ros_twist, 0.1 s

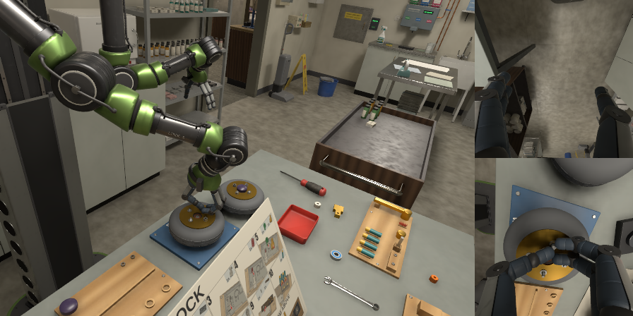R 502 93 76, 4 4 -100, 96 26 5, 0, tips 0 -8 128, 12 10 131, -12 4 128. L 166 551 193, 4 13 -99, -98 17 -1, 126, tips 0 75 145, 12 -74 147, -12 -74 147. Base. Camera 837 -486 648, -35 79 -50, 88 46 12

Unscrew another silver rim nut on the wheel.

right_twist: {linear: {x: 0.002, y: 0.011, z: 0.000}, angular: {x: -0.10, y: -0.06, z: 2.17}}
right_gripper: {position: 0.000}
right_thumb: {thumb_x: 0.000, thumb_y: 0.000, thumb_z: 0.000}
right_index: {index_x: 0.000, index_y: 0.000, index_z: 0.000}
right_middle: {middle_x: 0.000, middle_y: 0.000, middle_z: 0.000}
left_twist: {linear: {x: 0.000, y: 0.000, z: 0.000}, angular: {x: 0.00, y: 0.00, z: 0.00}}
left_gripper: {position: 0.126}
left_thumb: {thumb_x: 0.000, thumb_y: 0.000, thumb_z: 0.000}
left_index: {index_x: 0.000, index_y: 0.000, index_z: 0.000}
left_middle: {middle_x: 0.000, middle_y: 0.000, middle_z: 0.000}
cmd_vel: {linear: {x: 0.000, y: 0.000}, angular: {z: 0.00}}
